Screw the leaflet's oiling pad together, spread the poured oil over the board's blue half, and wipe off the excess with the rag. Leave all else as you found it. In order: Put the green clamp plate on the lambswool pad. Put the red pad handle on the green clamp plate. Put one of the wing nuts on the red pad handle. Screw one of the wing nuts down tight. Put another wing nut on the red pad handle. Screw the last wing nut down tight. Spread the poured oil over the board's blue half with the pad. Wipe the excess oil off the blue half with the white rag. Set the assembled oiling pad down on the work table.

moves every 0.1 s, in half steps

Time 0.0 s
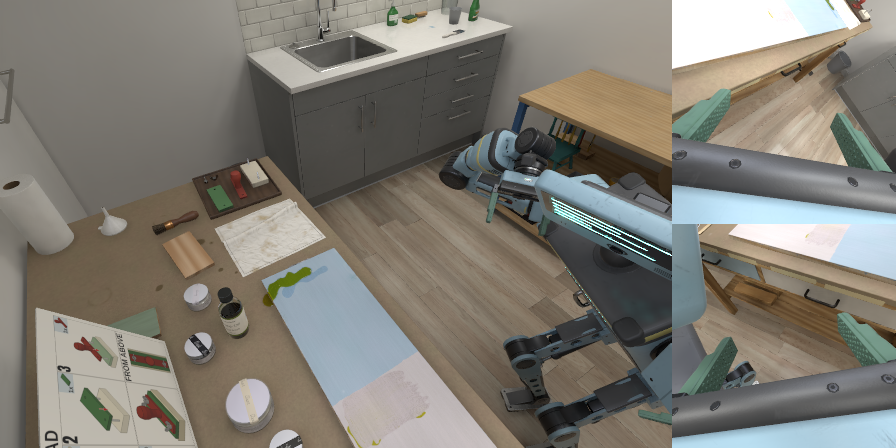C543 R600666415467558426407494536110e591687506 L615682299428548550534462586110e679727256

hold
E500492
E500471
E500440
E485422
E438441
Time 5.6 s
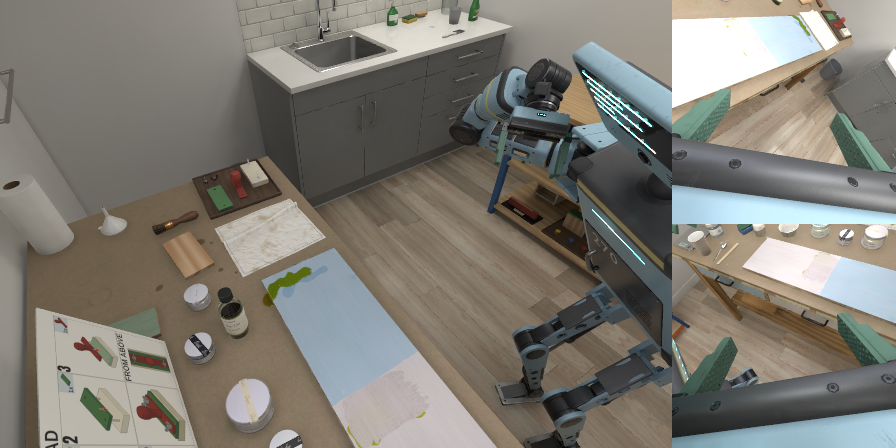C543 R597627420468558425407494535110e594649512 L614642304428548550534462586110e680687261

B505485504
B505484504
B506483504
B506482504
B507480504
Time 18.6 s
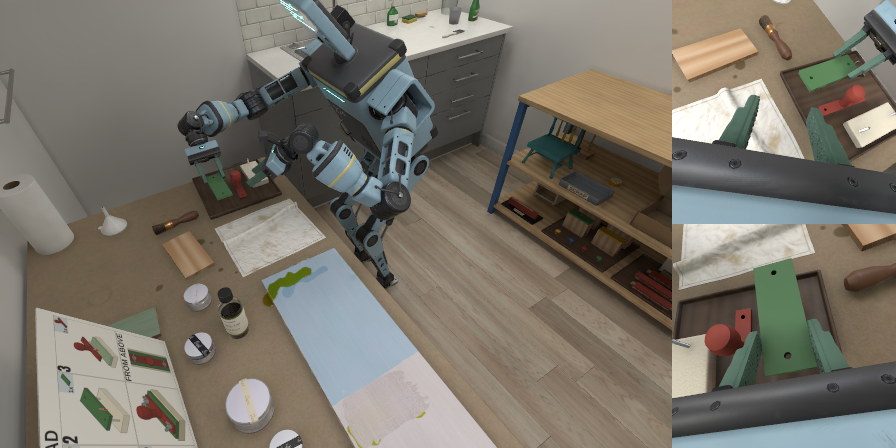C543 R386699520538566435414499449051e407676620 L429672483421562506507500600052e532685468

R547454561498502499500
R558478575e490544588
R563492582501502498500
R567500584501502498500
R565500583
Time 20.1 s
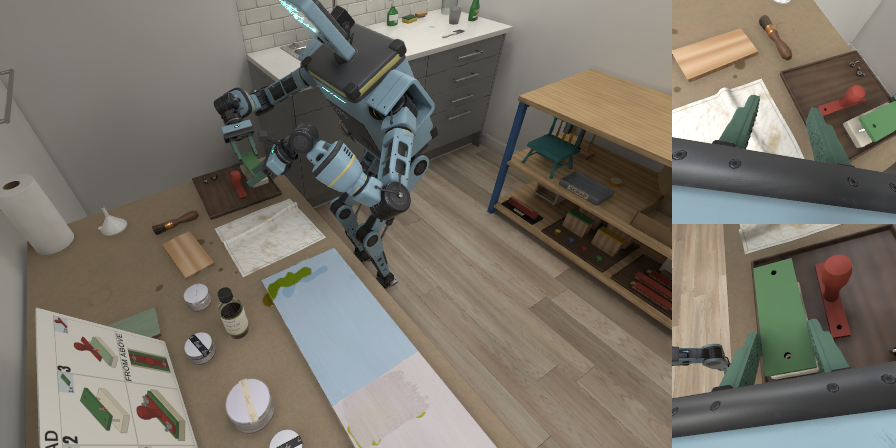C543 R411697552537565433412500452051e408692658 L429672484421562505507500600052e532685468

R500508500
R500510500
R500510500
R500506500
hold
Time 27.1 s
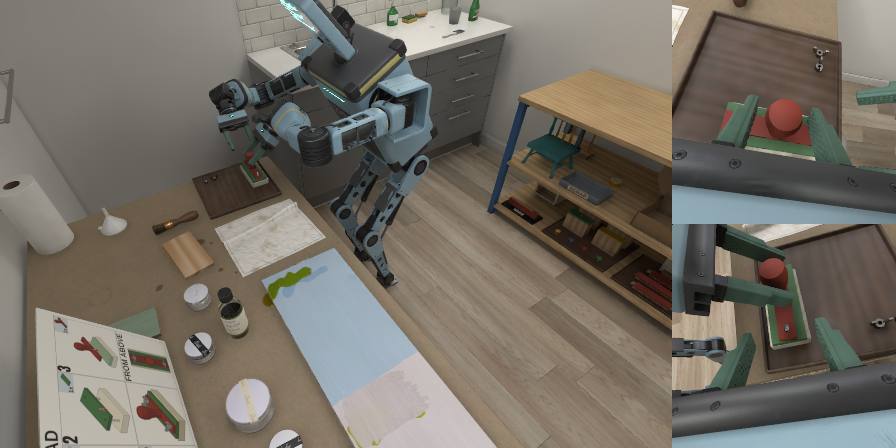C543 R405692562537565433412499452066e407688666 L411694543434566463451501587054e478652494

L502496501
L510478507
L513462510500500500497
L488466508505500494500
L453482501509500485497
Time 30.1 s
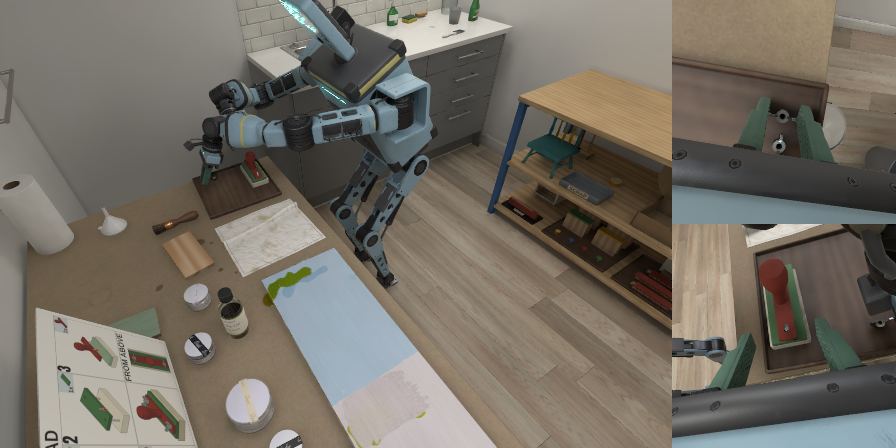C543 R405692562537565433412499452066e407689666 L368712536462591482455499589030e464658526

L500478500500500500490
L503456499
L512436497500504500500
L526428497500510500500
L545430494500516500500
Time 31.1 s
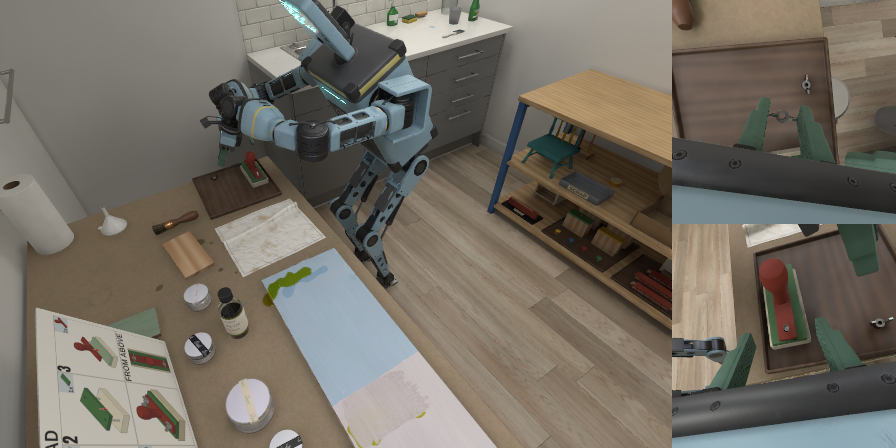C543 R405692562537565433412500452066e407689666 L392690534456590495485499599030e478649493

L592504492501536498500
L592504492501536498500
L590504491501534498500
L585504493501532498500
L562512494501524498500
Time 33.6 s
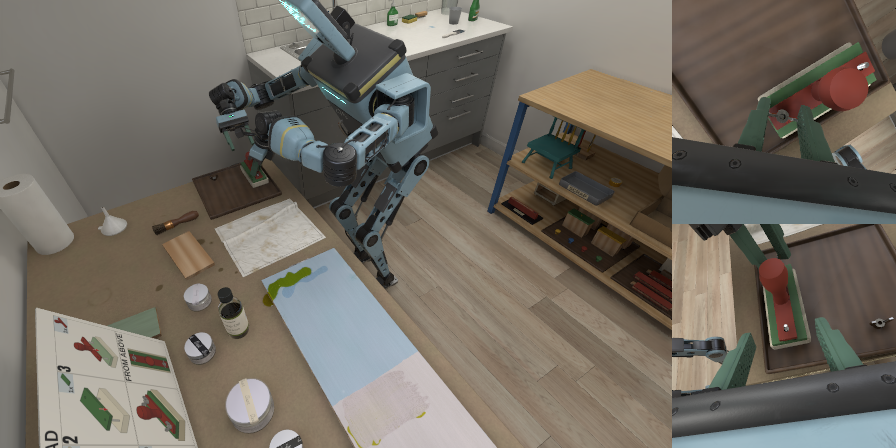C543 R405692562537565433412499452066e407689666 L418700533461592510523499597030e496657476

hold
L500502500
L500506500500500500511
hold
hold
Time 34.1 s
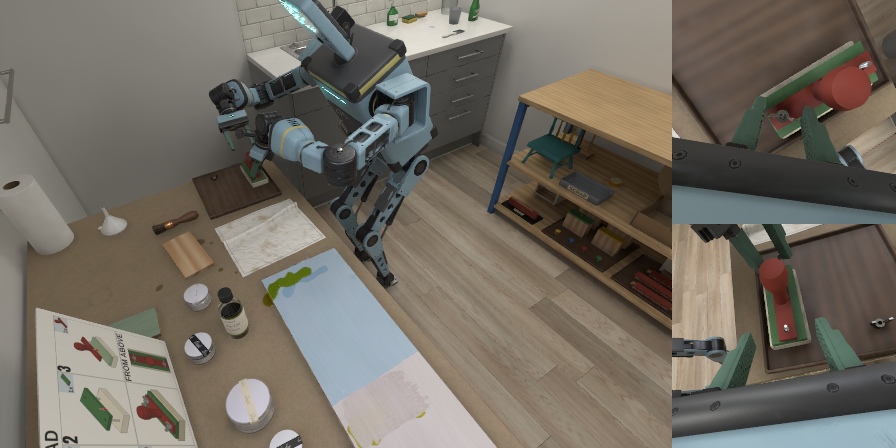C543 R405692562537565433412500452066e407689666 L418700533461592510523499597041e496657476

hold
L500498500
L500484500500500496500
L500474500500500491491
L500482500496500485500
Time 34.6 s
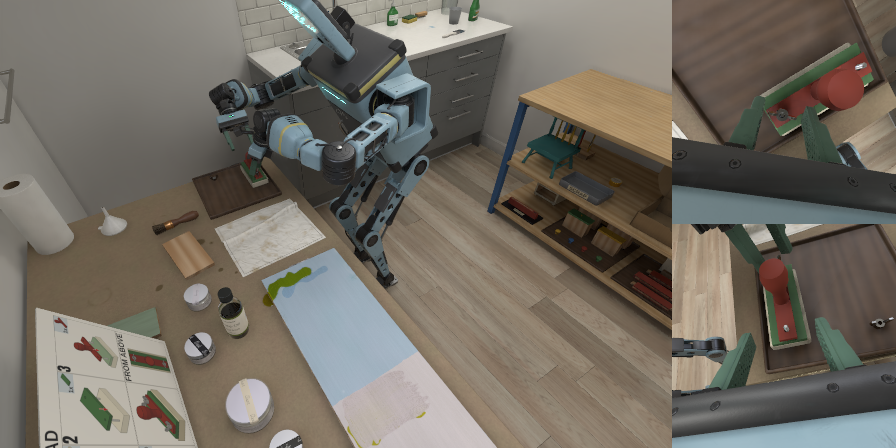C543 R405692562537565433412499452066e407689666 L418697533464593510523498597035e495655477

L502494501494500480495e472474522
L502500501494500480500
R501502498 L500502500498494486500
R510512483 L503504499504462482500
R519524469 L503500497510426478500
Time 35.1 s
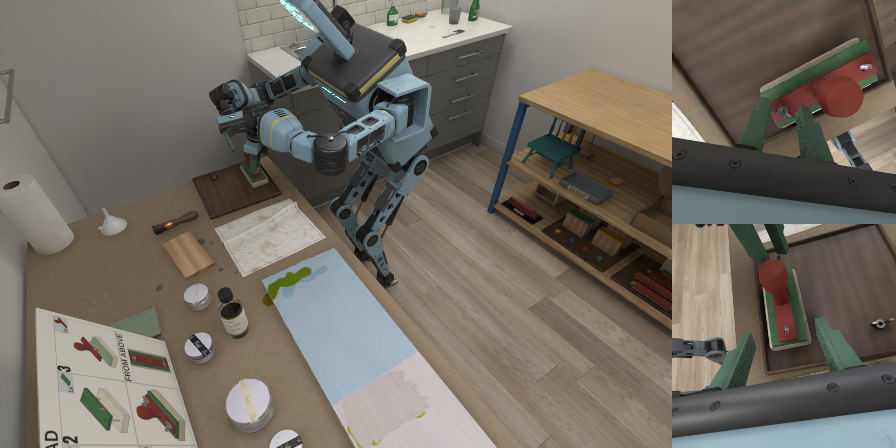C543 R406693561536565433412499452066e407689665 L419697533480598506511496599030e489651482

R519544469 L503500499510410478500
R512558479 L505500498506406478500
R509552485 L504500500503406479500
R505536489500500500500 L504500500500412480500e482488520
R503518495 L503500497499446488500
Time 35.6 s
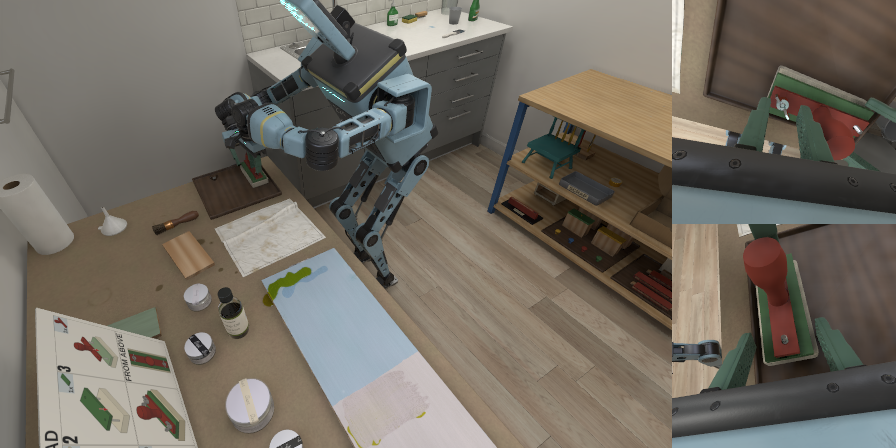C543 R409705555537565433413500452066e410695662 L420697533499600503432497573030e483650488

R501506498 L501500498500482496500
hold
L500500500
R500500500500500500460 L500502500
R500500500500500500460 L500518500499500502500
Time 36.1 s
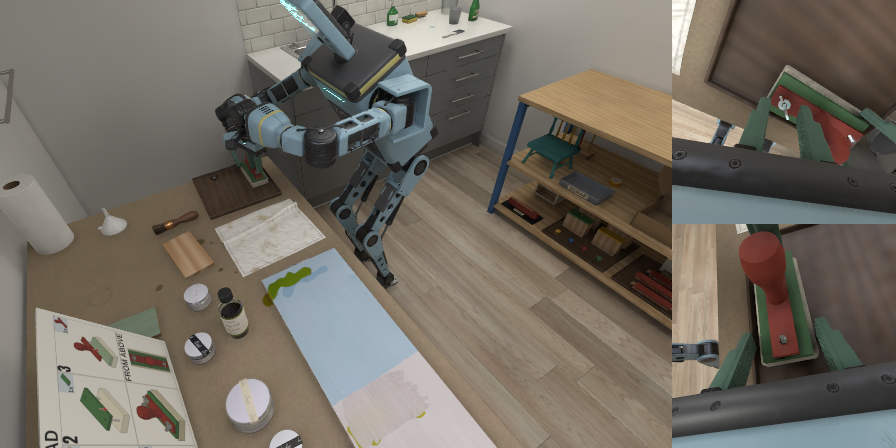C543 R409706555537565433412500452059e410695662 L420697533501600503426499567030e483649488

R500500500500500500460 L500532500
R500500500500500500490 L500524500
R500500500500500500490 L500508500
R500500500500500500490
L500500500500500500470
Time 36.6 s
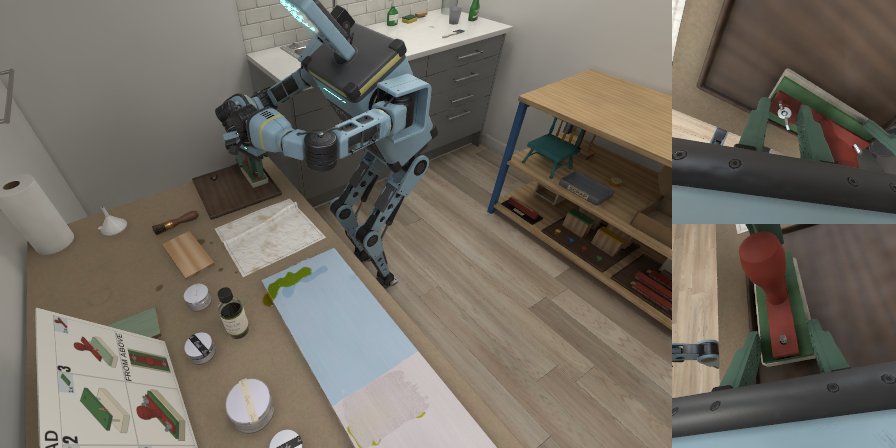C543 R409706555537565433412500452051e410695662 L420702533500600502426499567030e483652488

hold
hold
hold
L499500502500508500500
L499500502500546500500
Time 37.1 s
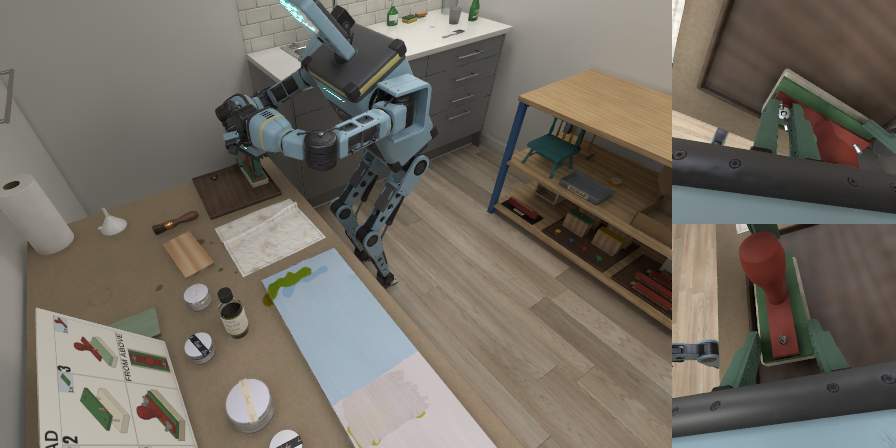C543 R409706555537565433413500452051e410695662 L420702533500600502426499568012e483652488

L500500500500586500500
L500500500498602499500
L500500500498606499500
L500500500500608500500
L500500500500608500500
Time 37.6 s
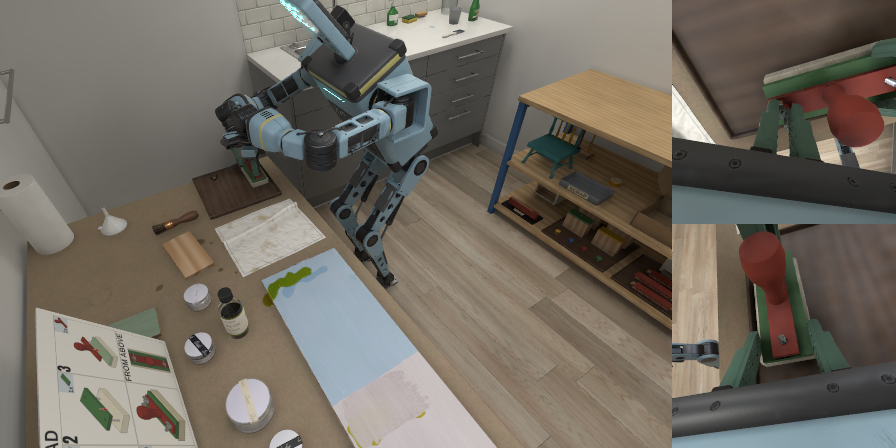C543 R409706555537565433412500452051e410695662 L420702533500600502511498599012e483652488

L500500500498608499500
L500500500498608499500
L500500500500608500500
L501500498500606500500
L501500498500606500500
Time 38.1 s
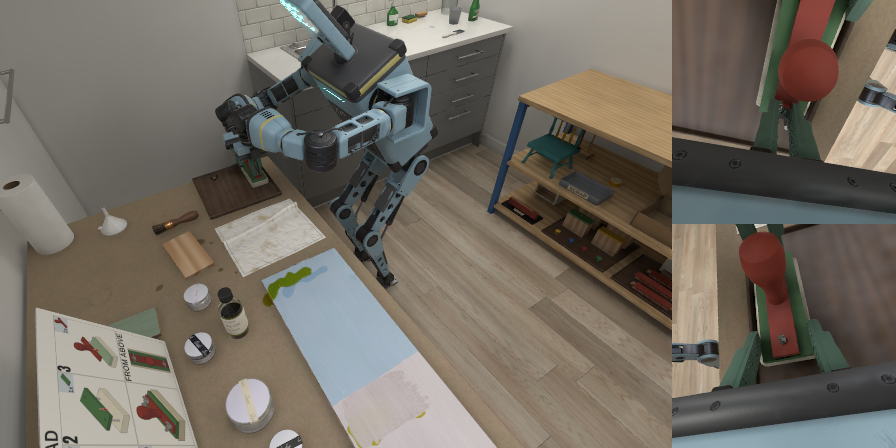C543 R409706555537565433412500452051e410695662 L420702533500600502590499543012e483652488

L500500500500608500500
L500500500498608499500
L500500500498608499500
L500500500500608500500
L500500500500608500500
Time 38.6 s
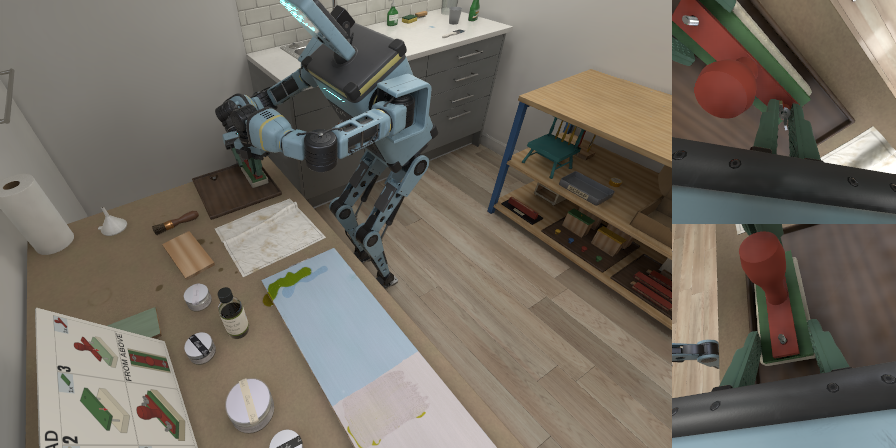C543 R409706555537565433412500452051e410695662 L420702533500600502584501446012e483652488

L500500500500608500500
L500498500500608500500
L500498500500608500500
L499498502498608499500
L499500502500608500500
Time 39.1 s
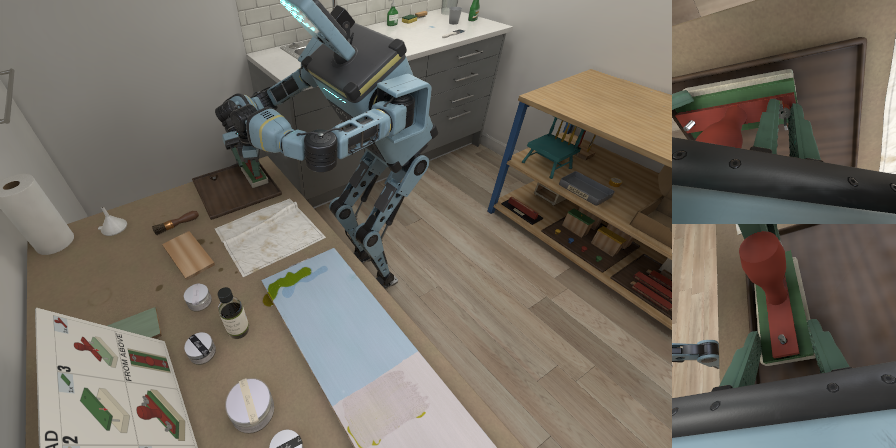C543 R409706555537564433413500452051e410695662 L420702533501600502498502400012e482652488

L500500500500600500518
L500500500500562500500
hold
L500500500500504500500
L501498498
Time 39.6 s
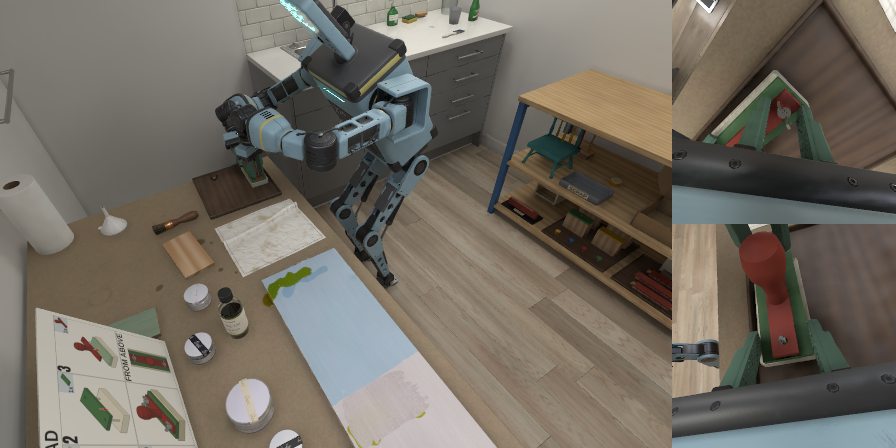C543 R409706555537565433413500452051e410695662 L420702533501600502452502412030e482652488

L501482498
L500470500500490500500
L500476500499452502500
L500492500500412500500e500488500
L500500500500394500500
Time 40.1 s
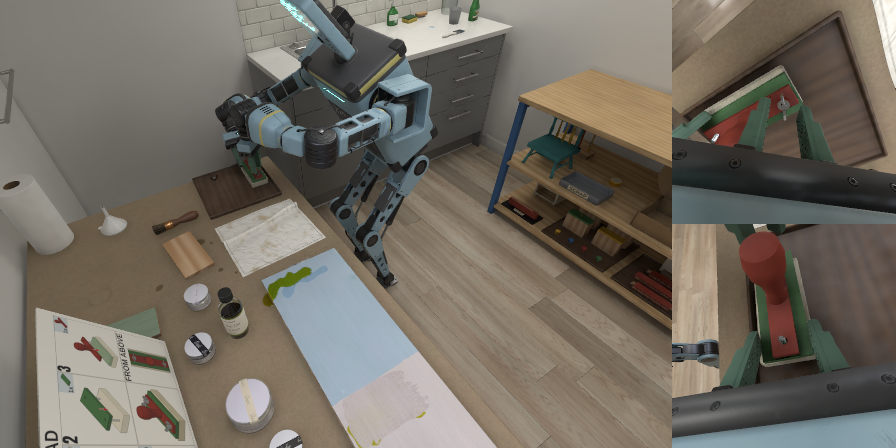C543 R409706555537565433413500452051e410695662 L420697533500600502485502401030e483649488

L500502500500390500500
L500500500500388500500
L500500500502390501500
L500500500502390501500
L500500500500390500500
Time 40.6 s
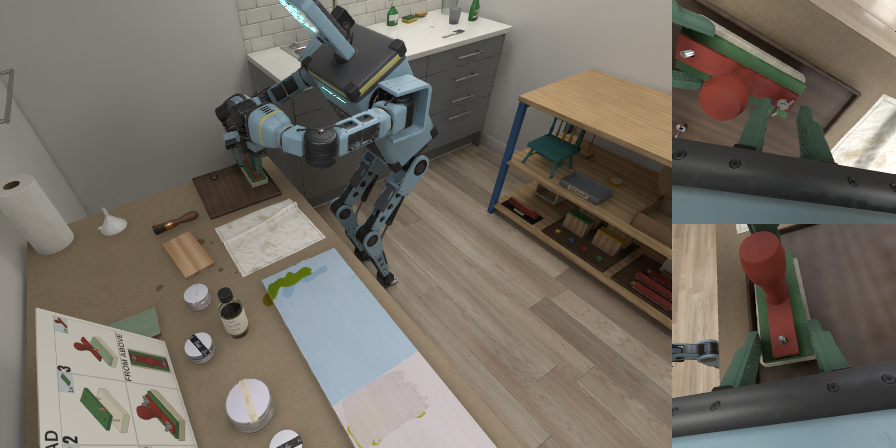C543 R409706555537565433413500452051e410695662 L420697533500600502578501437030e483649488

L500500500500390500500e500492500
L500500500500390500500
L501500498500390500500
L500500500500390500500
L500500500502390501500
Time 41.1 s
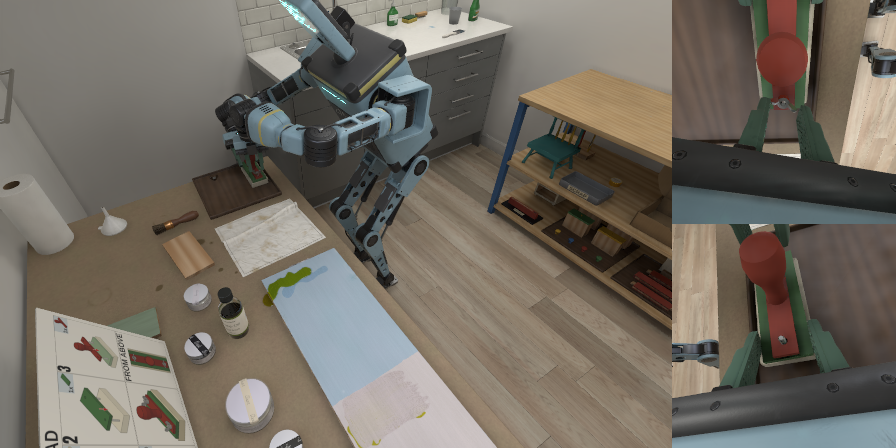C543 R409706555537565433413500452051e410695662 L420697533501600502594499535030e482648488

L500500500501390503500
L500500500500388500500
L500500500500388500500e499490502
L500500500500390500500
L500500500500390500500
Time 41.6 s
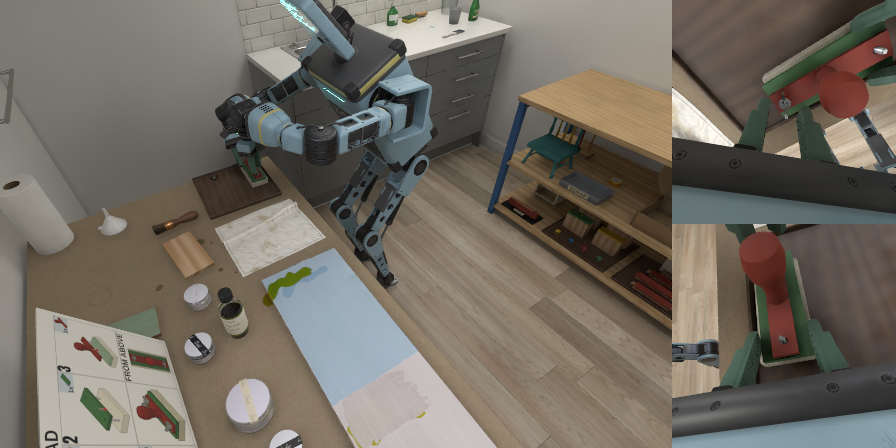C543 R409706555537565433413500452051e410695662 L420697533500600502526498596030e483647488

L500502500500390500500
L500500500500390500500
L500500500500390500500
L500500500500388500500
L500500500500388500500e500494500
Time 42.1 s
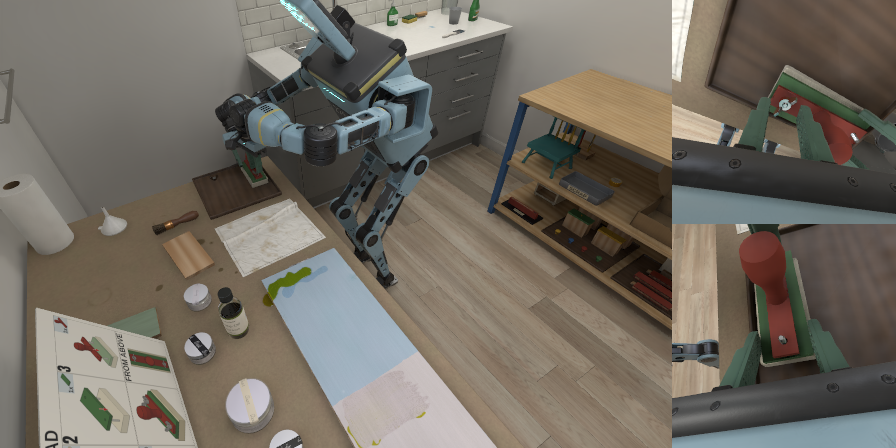C543 R409706555537565433412500452051e410695662 L420697533501600502423499563030e483647488

L500500500500390500500
L500500500499390502500
L500498500499390502500
L500500500502390501500
L500500500502398501500e503494497
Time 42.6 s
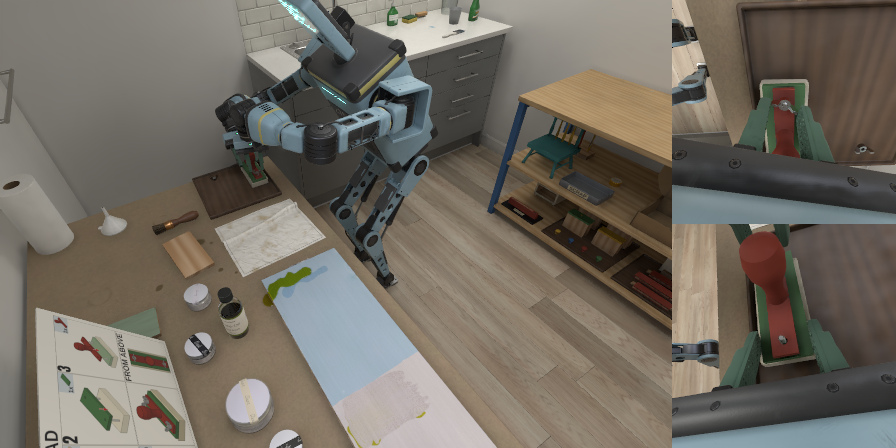C543 R409706555537565433412500452051e410695662 L420697533500600502406501465030e483646488

L501500498500436500500
hold
hold
hold
L499500502500494500500
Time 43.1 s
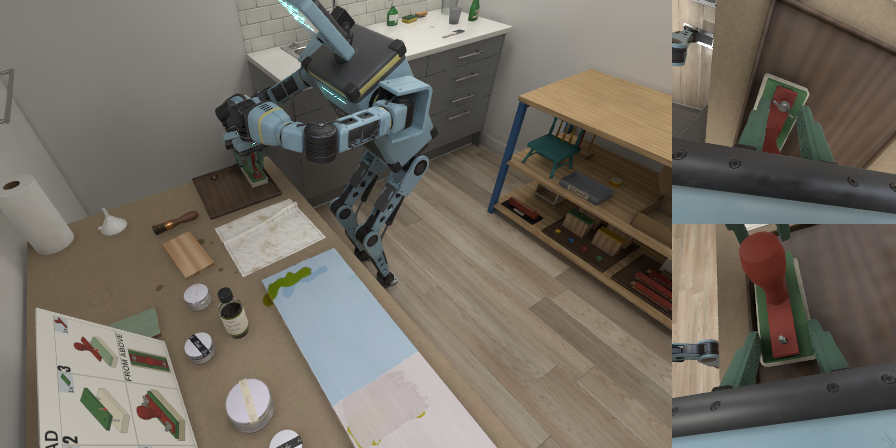C543 R409706555537565433412500452051e410695662 L420697533500600502420501440030e483645488

L499504502500488500500
L498518504
L496530505502498501500
L497522503
hold
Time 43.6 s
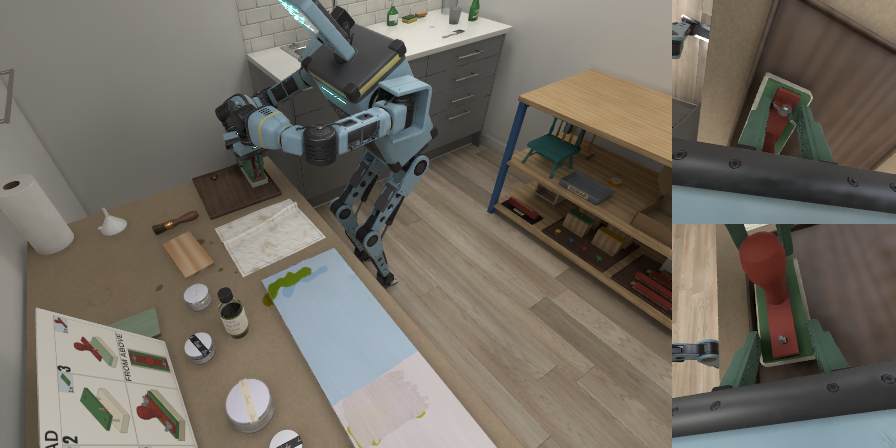C543 R409706555537565433413500452051e410695662 L420702534500600502423501436030e482648488

hold
L500502500500500500470
hold
hold
hold
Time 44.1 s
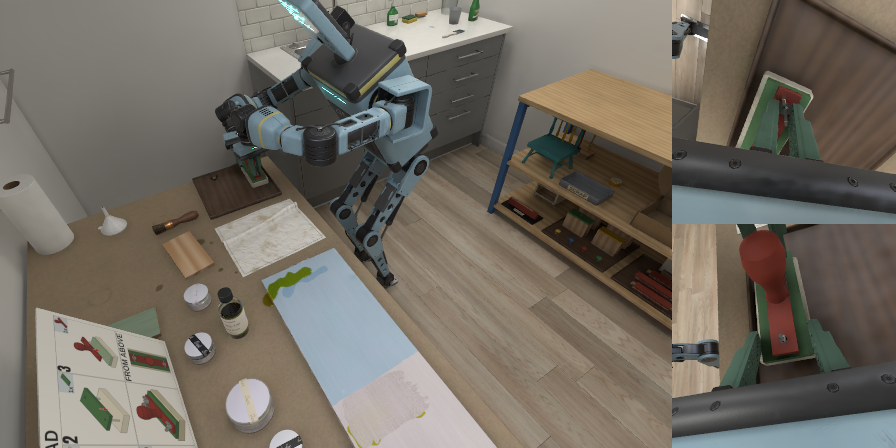C543 R409706555537565433413500451051e410695662 L420702534500600502423501436012e482648488

L502500501500506500500
L502500501500542500500
L500500500500582500500
L498500499500602500500
L500500500498604499500
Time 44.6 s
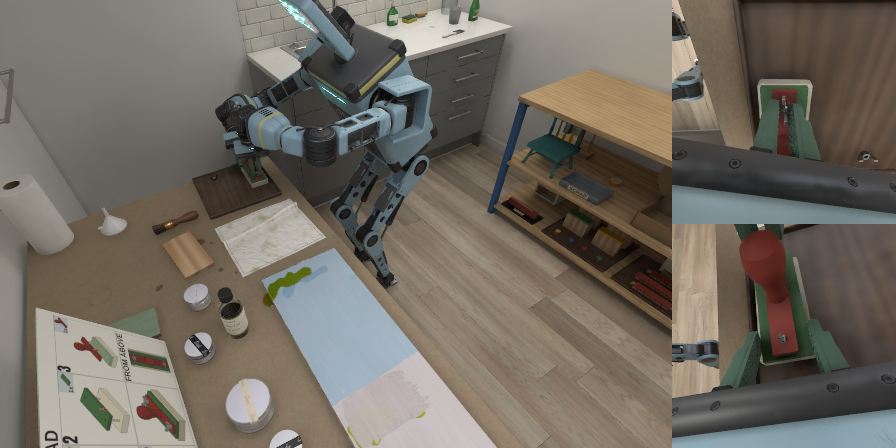C543 R409706555536565433412500452051e410695662 L420702534500600503402501482012e482649488

L500500500499604502500
L498500499499604502500
L498500499499604502500
L497500501499604502500
L497498501499604502500
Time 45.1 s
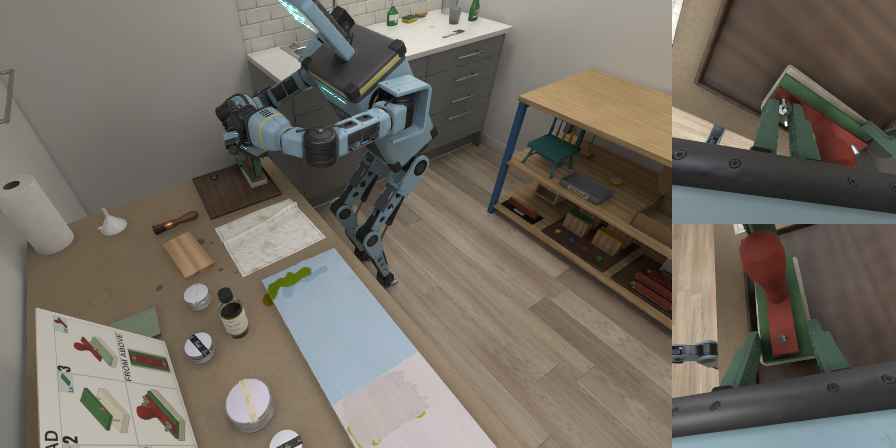C543 R409706555536565433412499453051e410695662 L420702534501600503431499572012e482650488

L497498501499604502500
L497498501499606502500e499494502
L497500501501604503500
L497498503501604503500
L497498503501606503500
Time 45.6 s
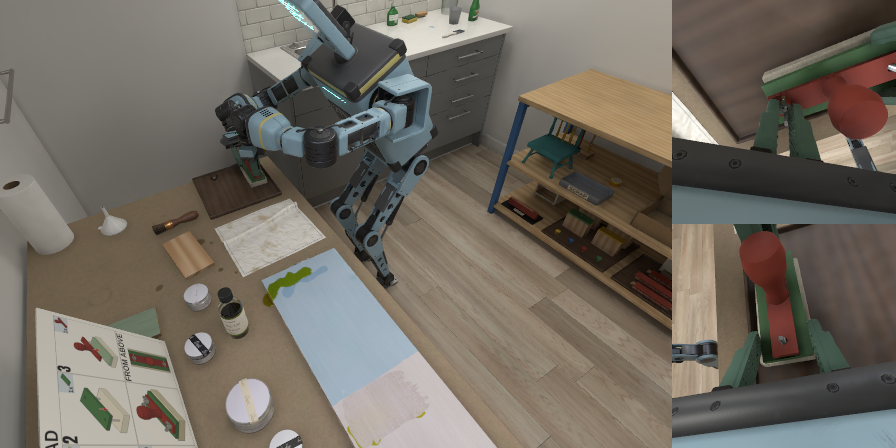C543 R409706555536565433412499453051e410695662 L420702533501600502521498598012e483649488

L497498505501606503500
L497498505502604501500
L497498505502604501500
R504500495500498500500 L497498505501604503500
L498498508502606501500
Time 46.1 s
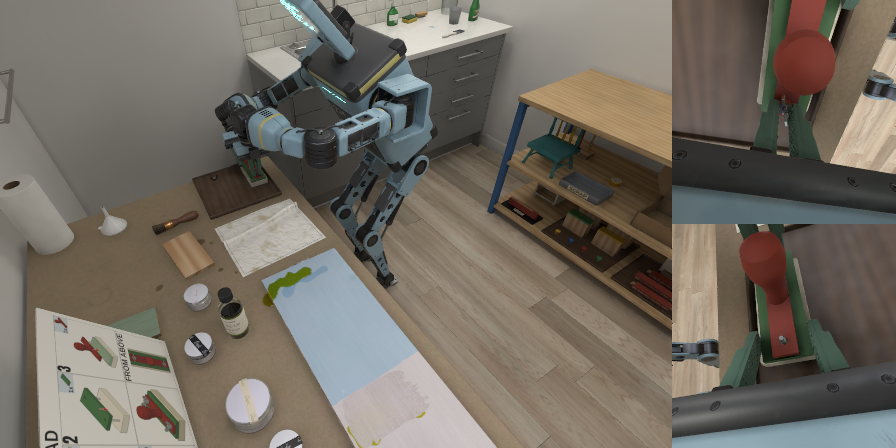C543 R409706556537565433412500452051e410695662 L420702533500600502589499545012e483650488

L498498508502606501500
L498500508502606501500
L499500506502604501500
L499498506500604500500
L499498506500606500500
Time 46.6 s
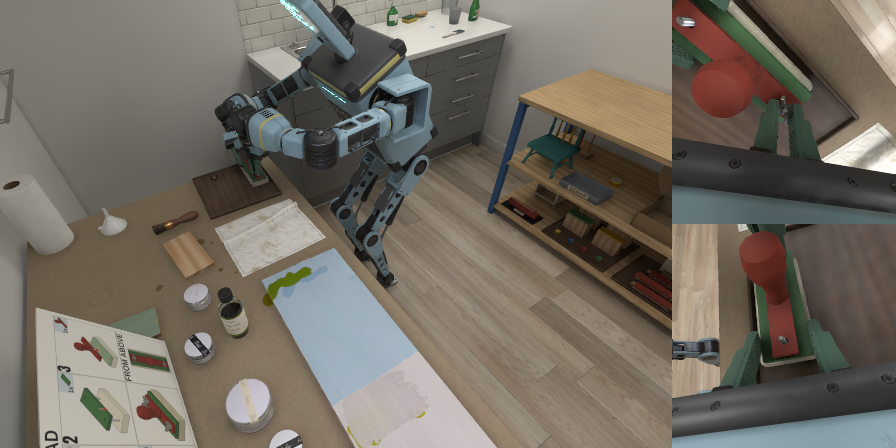C543 R409706555537565434413500451051e410695662 L420702533500600502582501442012e482651488

L500498504500606500500
L500498504500606500500
L501498503500604500500
L501498503500604500500
L499498502500604500500
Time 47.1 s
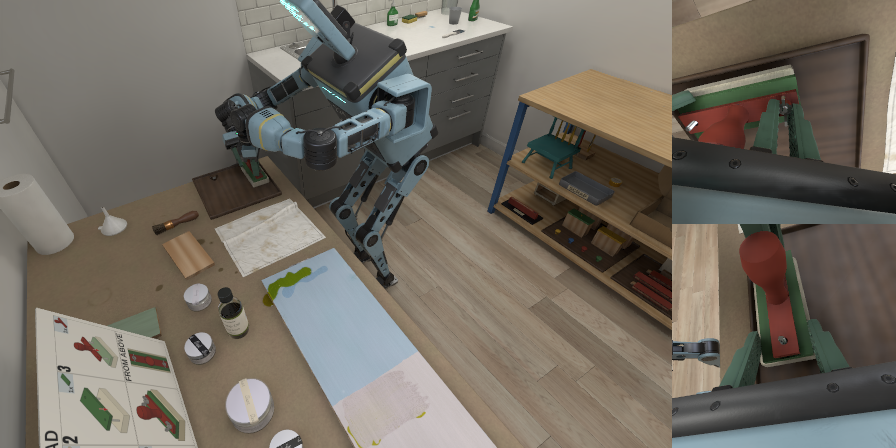C543 R410706555537565434413500451051e410695661 L420702534500600502497502400012e482651489

L499500502500598500518
L500500500500562500500
hold
hold
L500496500
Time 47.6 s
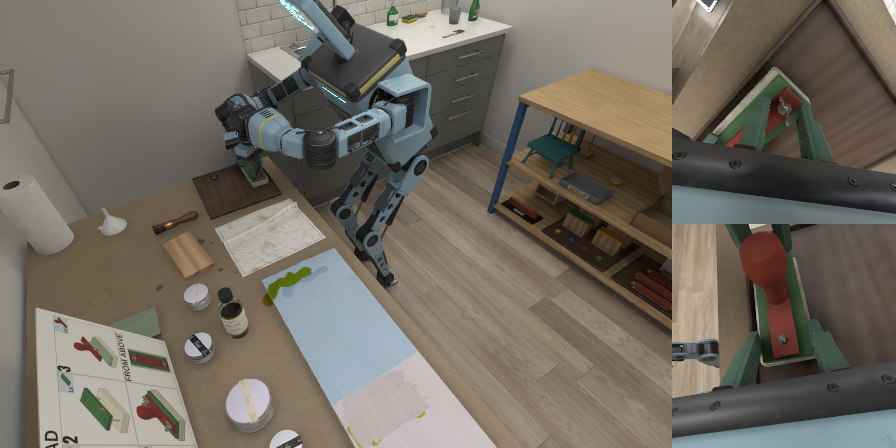C543 R409706555537565434413500451051e410695662 L420702534500600502452502413030e482651489

L500482500
L501470498500492500500
L501478498500454500500
L500492500502412501500e501490498
L500498500502394501500e501492498
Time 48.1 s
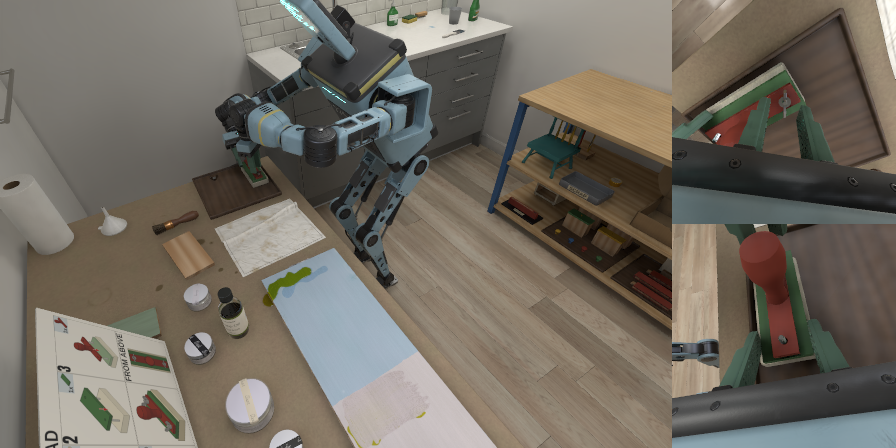C543 R409706555537565434413500451051e410695662 L420697534500600502474502403030e482648488

L500500500500390500500
L500500500501390498500
L500502500501390498500
L500502500502388501500e500494500
L500500500502388501500
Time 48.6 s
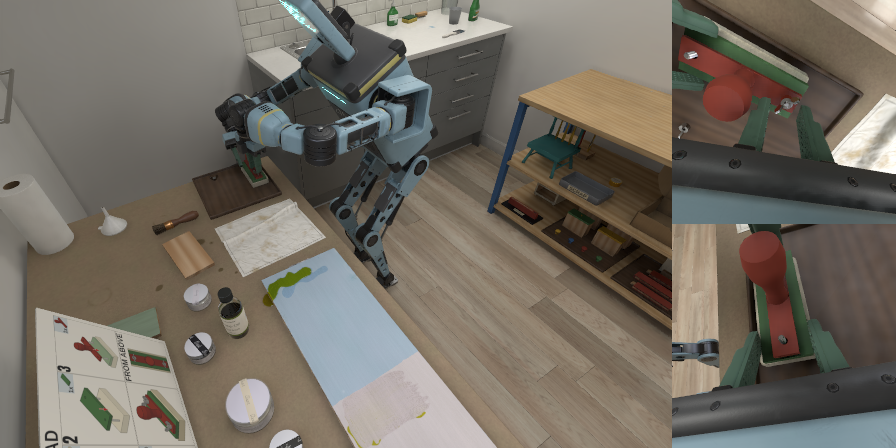C543 R409706555537565434413500451051e410695661 L420697534500600502577502437030e482647488

L500498500500390500500
L500500500501390498500
L500500500502390501500
L500500500502390501500
L500500500500390500500e499488502
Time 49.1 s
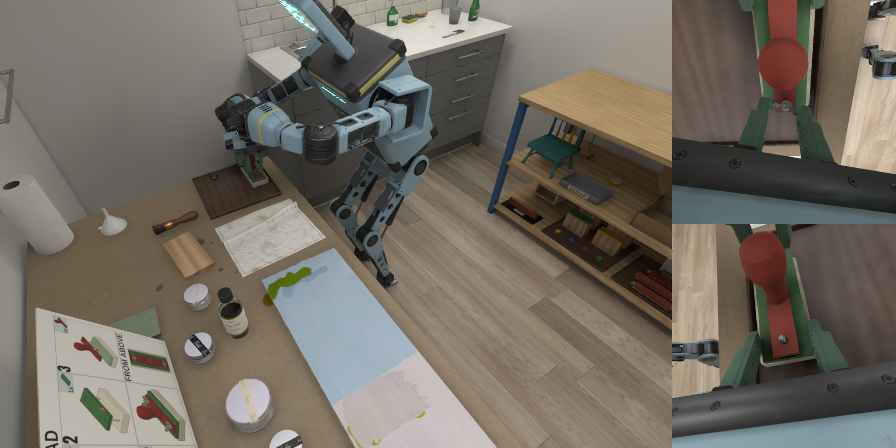C543 R409706555537565434413500451051e410695661 L420697534500600503594499535030e483647488

L500500500501390498500
R500500500 L500500500500390500500
L500502500500388500500
L500500500500388500500
L500500500502390501500
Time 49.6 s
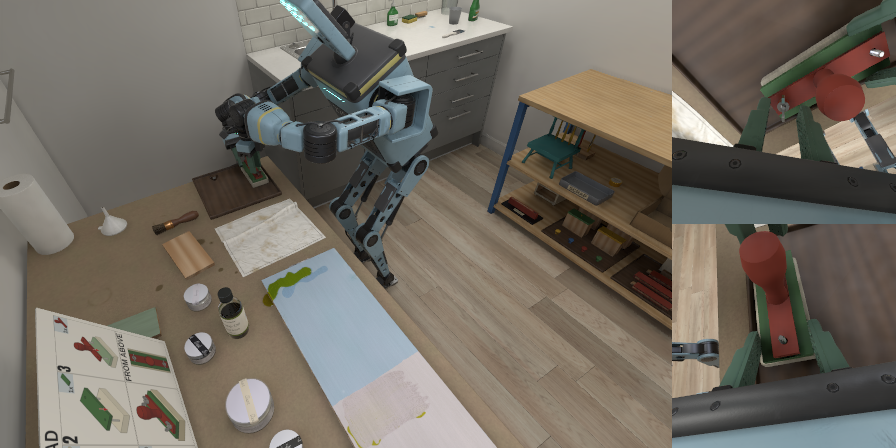C543 R409706555537565434413500451051e410695661 L420697534500600502516498599030e482645489

L500500500502390501500
L501500498501390498500e499488502
L500500500501390498500
L500500500500390500500
L500500500500390500500
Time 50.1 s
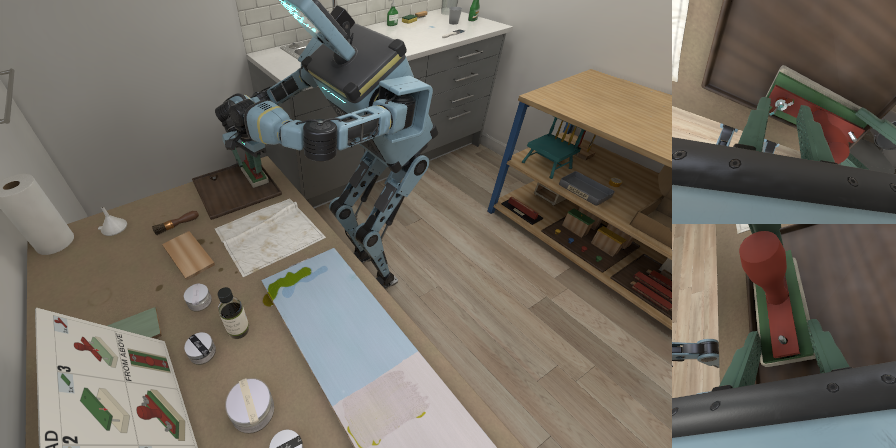C543 R409706555537565434413500451051e410695661 L420697534500600503423498564030e483644489

L500500500500390500500
L500500500500390500500
L500500500501390498500
L500500500503390499500e503490499
L500500500500396500500
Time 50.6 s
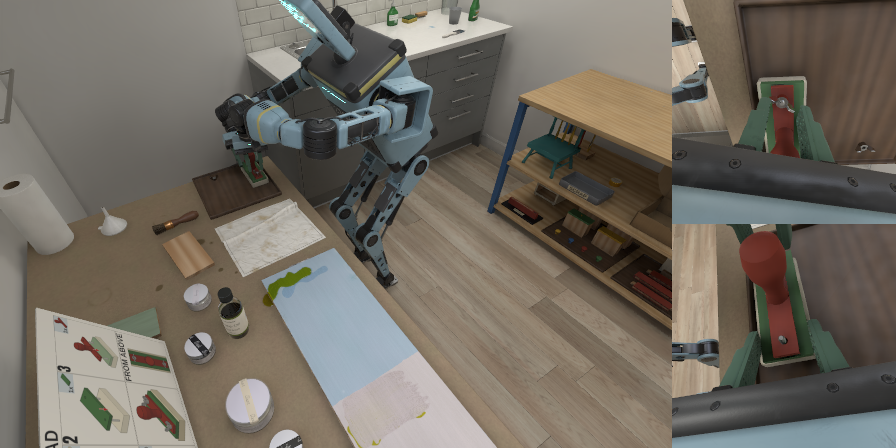C543 R409706555537565434413500451051e410695661 L420697534500600503403501476030e483642489

L500498500500434500500
hold
L501500498
hold
hold
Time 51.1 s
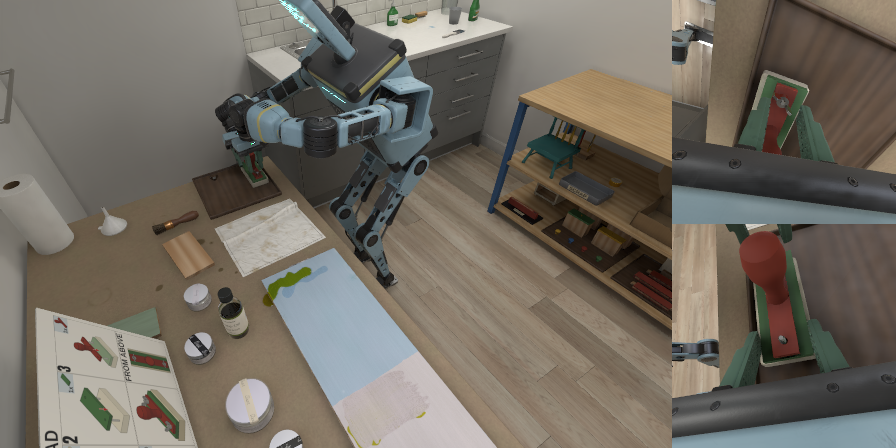C543 R409706555537565434413500451051e410695661 L420697534500600503420502440030e483641489

hold
L502520501
L504536500498500499470
L503528499
hold
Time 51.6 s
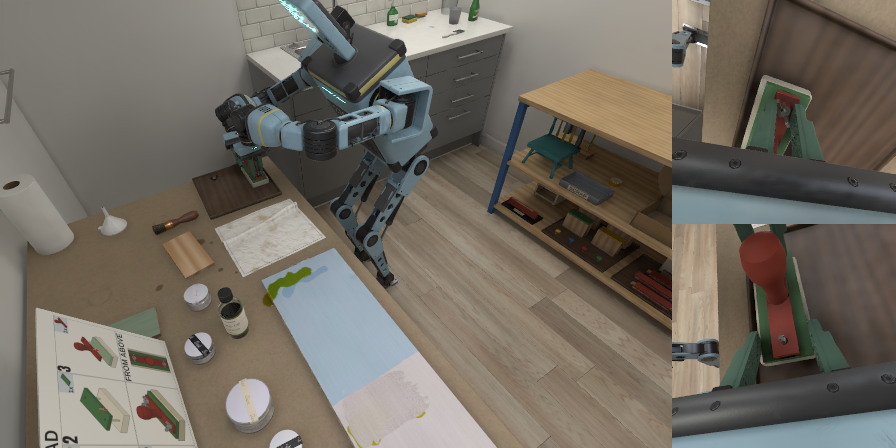C543 R409706555537565434413500451051e410695661 L420702534500600502420501440013e483644488

hold
L500502500500508500500
L500502500500546500500
L500502500500588500500
L500502500500608500500
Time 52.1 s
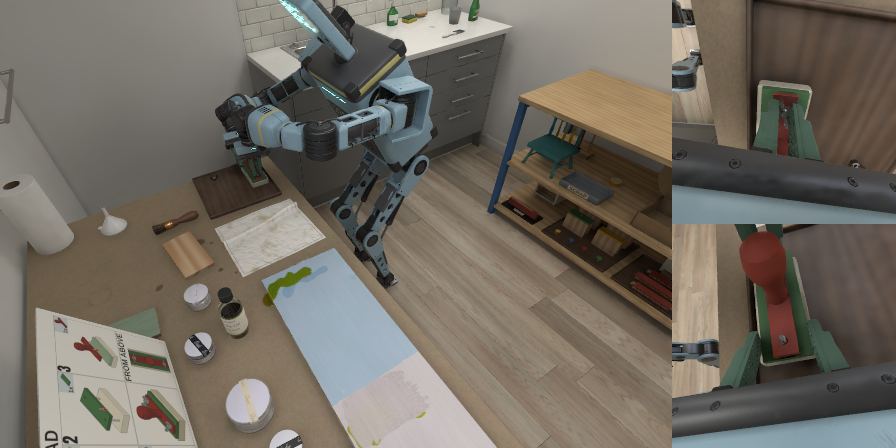C543 R409706555537565434413500451051e410695661 L420702534500600502404501470012e483644488

L500502500500610500500
L500502500500612500500
L500502500500612500500
L499502502500612500500
L499502502500612500500
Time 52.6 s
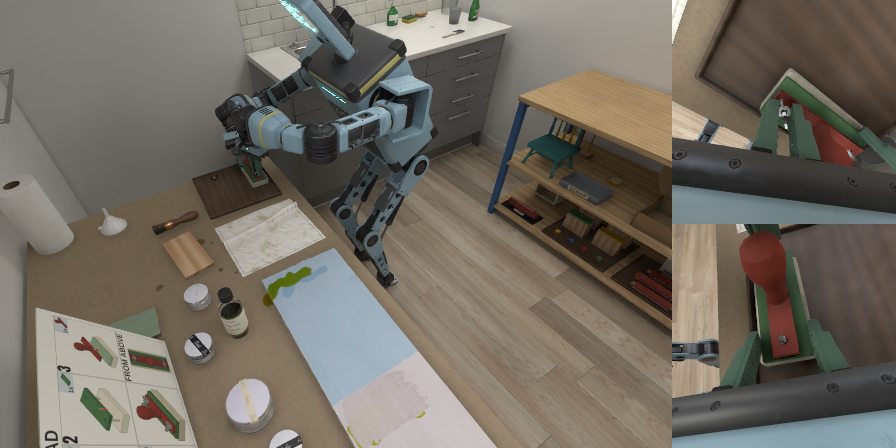C543 R409706555537565434413500451051e410695661 L420702534500600502419499559012e483646488

L499502502500612500500
L500502500500612500500e500498500
L499502502500612500500
L499500502500612500500
L499500502500612500500
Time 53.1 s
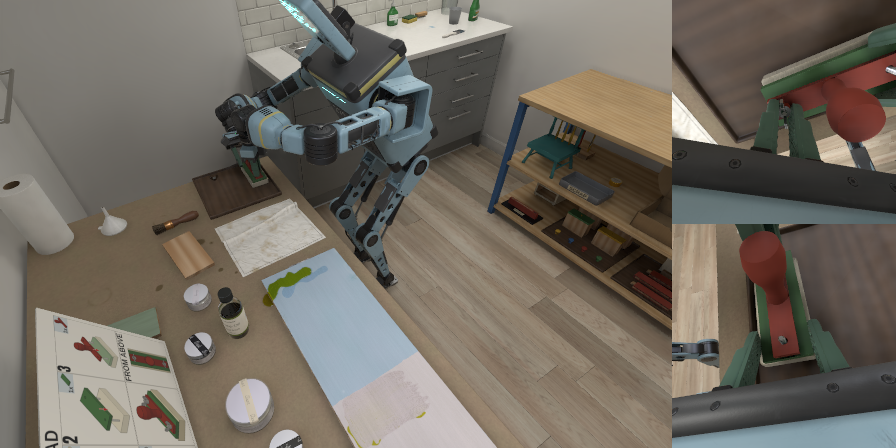C543 R409706555537565434413500451051e410695661 L420702533500600502521498598012e483647488

L499500502500612500500
L499500502500610500500
L499500502500610500500
L499500502499610502500
L499500502499610502500
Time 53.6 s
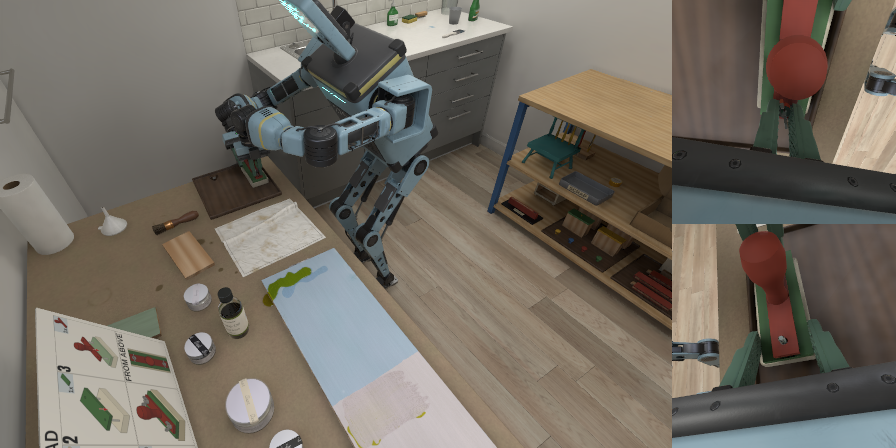C543 R409706555537565434413500451051e410695662 L420702533500600502595499531012e483648488

L501500503500612500500
L501500503500612500500
L499500502500610500500
L499500502500610500500
L499500502500612500500
